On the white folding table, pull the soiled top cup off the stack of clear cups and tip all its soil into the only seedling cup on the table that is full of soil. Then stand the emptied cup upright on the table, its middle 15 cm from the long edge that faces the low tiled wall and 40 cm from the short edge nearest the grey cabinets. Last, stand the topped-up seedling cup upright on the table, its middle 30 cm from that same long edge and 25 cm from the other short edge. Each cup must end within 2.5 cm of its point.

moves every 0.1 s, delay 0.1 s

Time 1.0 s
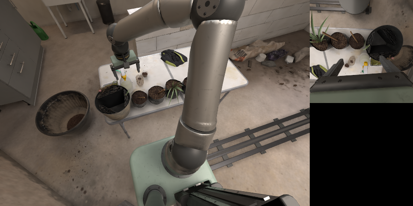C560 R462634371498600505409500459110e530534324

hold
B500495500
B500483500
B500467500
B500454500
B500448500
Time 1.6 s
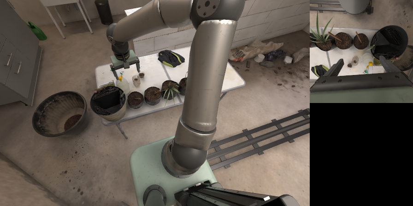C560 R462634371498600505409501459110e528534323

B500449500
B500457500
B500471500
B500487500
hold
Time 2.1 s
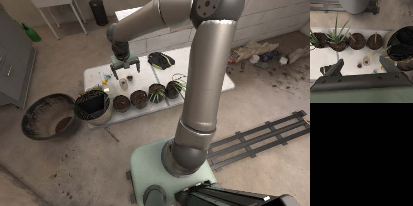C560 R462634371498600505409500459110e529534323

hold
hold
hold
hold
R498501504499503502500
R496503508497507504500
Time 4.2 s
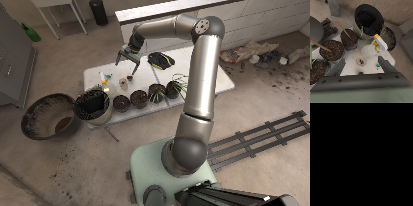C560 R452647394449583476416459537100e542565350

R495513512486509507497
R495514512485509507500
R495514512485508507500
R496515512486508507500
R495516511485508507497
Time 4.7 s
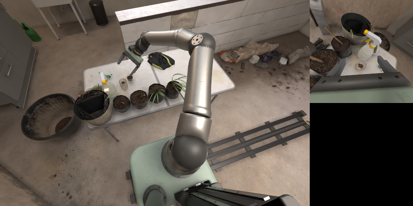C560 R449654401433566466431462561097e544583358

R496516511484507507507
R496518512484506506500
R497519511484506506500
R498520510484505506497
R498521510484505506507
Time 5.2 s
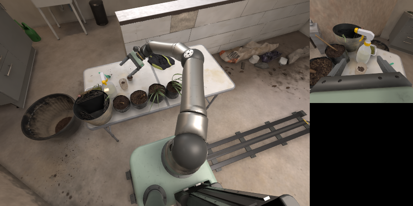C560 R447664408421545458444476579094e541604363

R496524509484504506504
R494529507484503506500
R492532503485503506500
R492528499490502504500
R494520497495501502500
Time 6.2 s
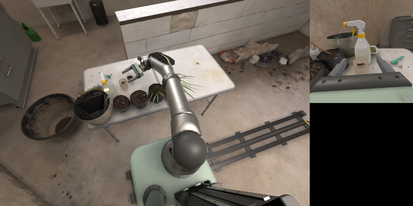C560 R443684411413518453452499588091e521637360

hold
hold
hold
R495503497500500500495
R491506493500500500488
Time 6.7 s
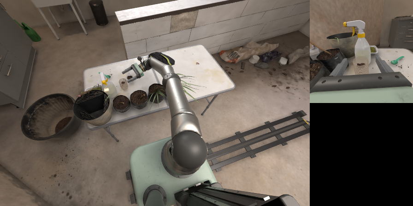C560 R443684411413518453453499588081e521637360

R489508491
R489507491500500499494
R489506492
R492504495
R496502497
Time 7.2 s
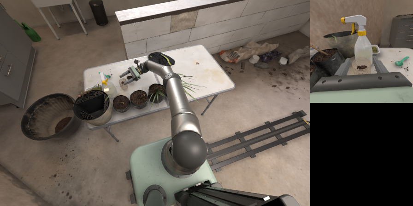C560 R437688406414519453452499588068e522637361

hold
hold
hold
R500501500500500500495
hold
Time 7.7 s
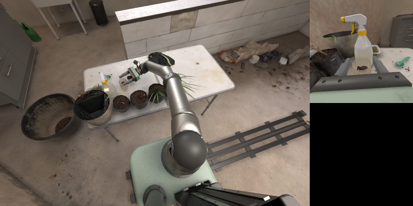C560 R437688406414519453452499588065e522637361

hold
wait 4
R499500500500500500491
hold
hold
R501500500500500500497
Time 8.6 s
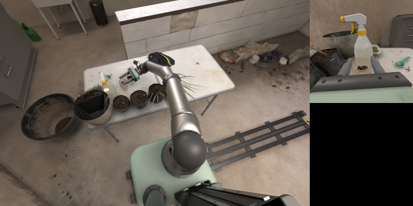C560 R436688406414519453452499588056e522637360

R500499500
R500493500
R500484500500501500500
R500474502498503498500
R500469503495505496500
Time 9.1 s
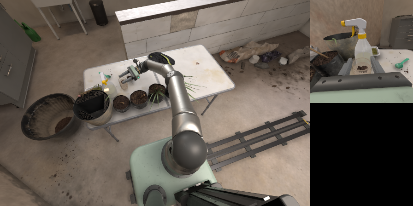C560 R436683406413519454454500589055e525634361

R501475505493507494500
R502484508491510493500
R502492510490512492500
R503497510489511491500
R503500510489511491500
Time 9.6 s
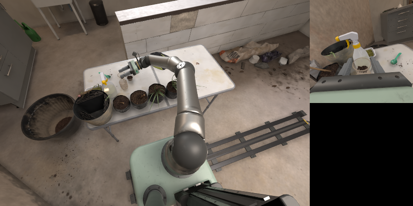C560 R437673410409524467471520594055e536620363

R503500510490512492500
R503501509490512492500
R503501509490511491500
R502502509490511491500
R503503509490511491500
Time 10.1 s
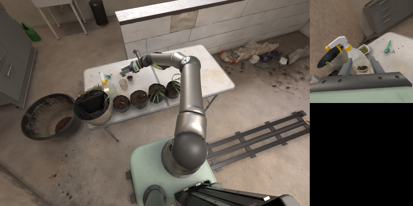C560 R439674415408534481497542591055e541612363

R503503509490511492500
R502503508490511492500
R502503506492509493500
R501501504495506495500
R501501503
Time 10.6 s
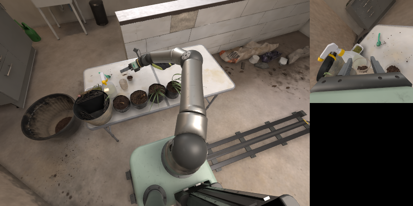C560 R440676419411544492520556580055e540604363

hold
R500500500500500500500
hold
hold
hold
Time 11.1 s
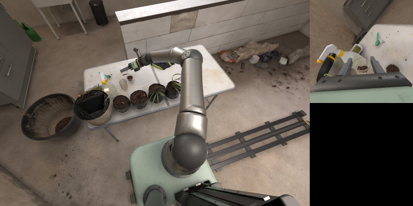C560 R441676420411545492522557579055e540602363

R502502502497502498500
R503505504494505496500
R503508506492508493500
R505510508490509491500
R505509509489510490500
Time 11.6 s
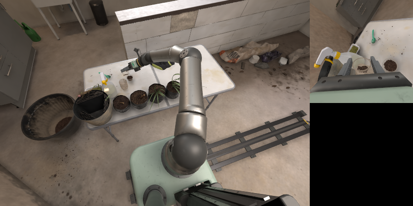C560 R442678422414552495533562571055e538600363

R506510509488511490500
R505510509488511490500
R505511509489511490500
R505511507489511490500
R504511507489511491500
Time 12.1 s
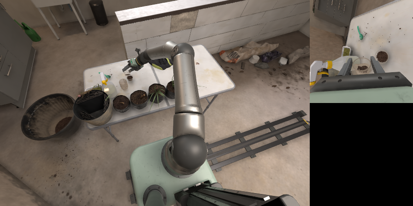C560 R445684426425566499558567547055e529595363

R502512505488512492500
R502513504488513493500
R501513503489513493500
R500514502489513494500
R499514501489513494500
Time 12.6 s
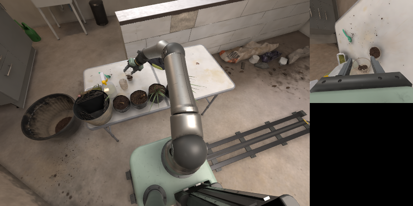C560 R446691429435576499575565515055e519594362

R500514502489513495500
R499511502489514496500
R500509502488514497500
R500505502489514499500
R500505502489514500500
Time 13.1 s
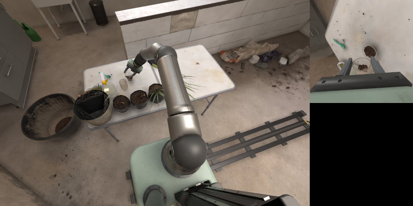C560 R446697429440580498579559481055e511598362

R500504502489515500500
R500504502489515500500
R501503502489514501500
R501502503489513502500
R501501502490512504500
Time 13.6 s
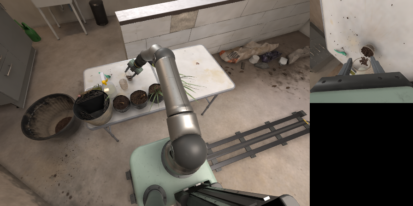C560 R446699431438579498568552448055e509600362

R501501501490512505500
R502501502489512505500
R501500502489512505500
R501500502490511506500
R502500502490510508500
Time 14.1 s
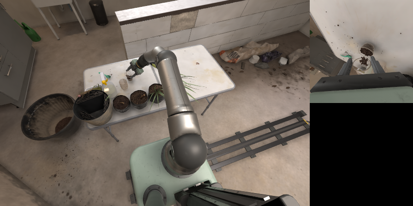C560 R447699432431572498548544424055e511603363

R503501502490510509500
R503500502490509510500
R503500501490508510500
R503500502490508510500
R503500502491507511500
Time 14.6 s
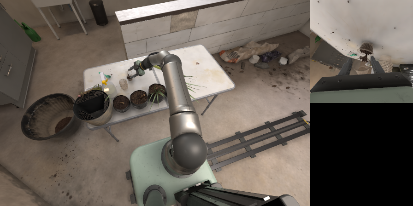C560 R448699433419558498526535410055e518610364

R503500501492505512500
R503500501494504510500
R502500501495503508500
hold
hold
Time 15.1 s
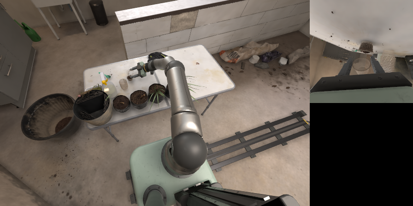C560 R449699433409542499513526404055e524619364

R499499500500500500500
hold
R500499500
R501496500503501498500
R501492501507502496500
R501488502511502493500
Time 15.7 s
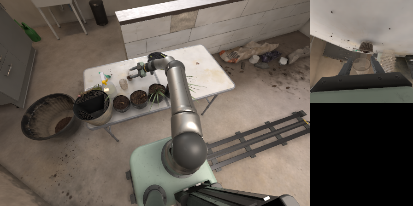C560 R449698433410543501513528405055e524617364

R501486503514502490500
R501486504514502489500
R500488505514501489500
R499491507514499488500
R499494507513499487500
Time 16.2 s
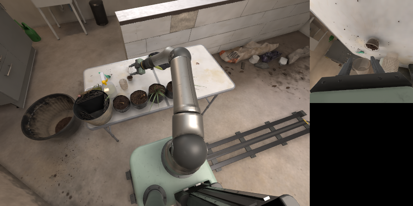C560 R450691435419556516516548414055e527599363

R499496507513498487500
R499496508513498487500
R499496509513498487500
R499496508513498487500
R499497509512497487500
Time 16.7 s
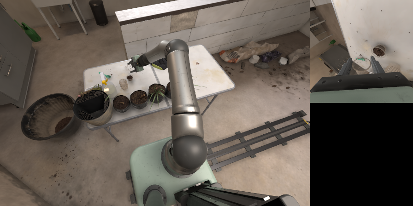C560 R449689440434569529533562429055e521589361

R498498509512496487500
R498498509513496487500
R499499509513495488500
R498499509513494488500
R498500510513494488500
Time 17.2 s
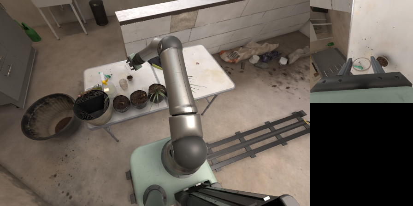C560 R449688445449575542554566448055e513585360

R497500510513493489500
R497502510512492489500
R497502510512491489500
R496503509512491490500
R497503510512492490500
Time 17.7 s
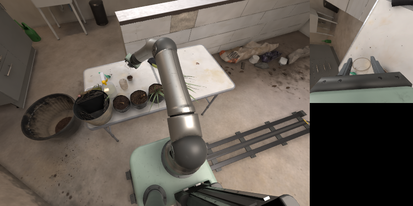C560 R447688451458573553574561473055e508587359

R497503510512492490500
R496504508512491490500
R498505508512491489500
R498505508513492489500
R497507507513492490500
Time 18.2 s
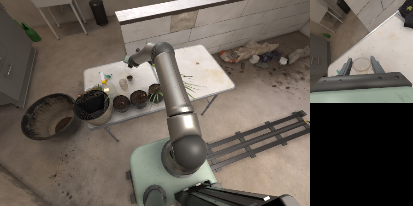C560 R446690456463568563588548500055e507592360

R498507506513492490500
R498508505513492490500
R499509505513492490500
R500511504513493490500
R499511503513493490500
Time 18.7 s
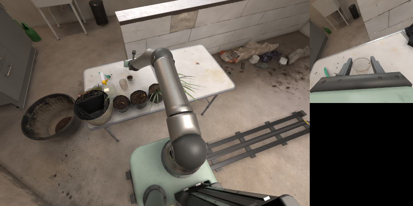C560 R445695459465558573594526524055e507600362

R498512502513492491500
R499512502513492491500
R499512502511494492500
R499513501507497496500
R500514500503499499500
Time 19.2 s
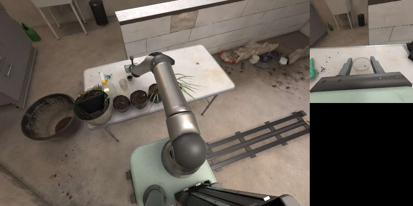C560 R445701461464546581592501540055e506610362

R502509498
R502505496
R502504495
R502504495
hold
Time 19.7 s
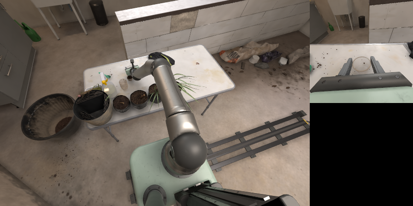C560 R445705460463544582591499541055e506614362

hold
hold
hold
R500501500499500499522
hold
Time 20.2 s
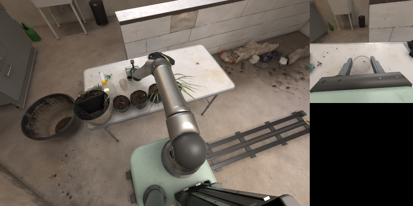C560 R446706459463544582591499541055e506614362

R500500500
hold
hold
hold
R501492498499498499500
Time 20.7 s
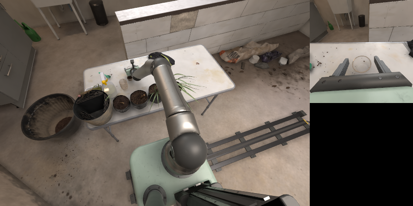C560 R446706459464545581591499541077e506613362

R501484495498496498500
R502478490495492496500
R502479485492488493500
R502484483492487492500
R501492481491486492504
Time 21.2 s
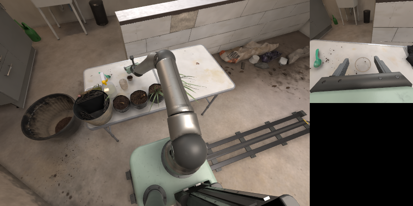C560 R446697455458553573586497552077e511601362

R501497480491485492500
R502499480491486491500
R502501478491486491500
R503503476491486492500
R505505476491486492500
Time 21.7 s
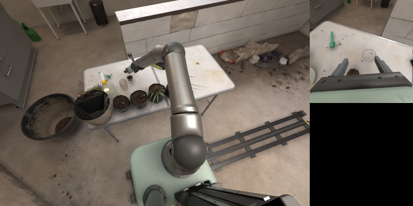C560 R447695443451571550568494573081e520593362

R504506477491487492503
R503505481493489494500
R503504487495492496500
R502503493497496498500
hold
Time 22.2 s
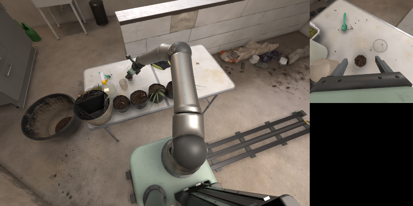C560 R449698432452583529550498587084e525593362

hold
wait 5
R499501500
hold
R499500499
hold
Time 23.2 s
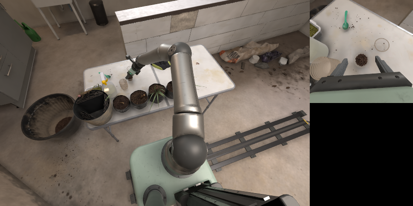C560 R449699432452583528549499587084e525594362

R500500500
R500502501500500500503
R498507501500498500500
R496514501500496500492
R495519502500495500500
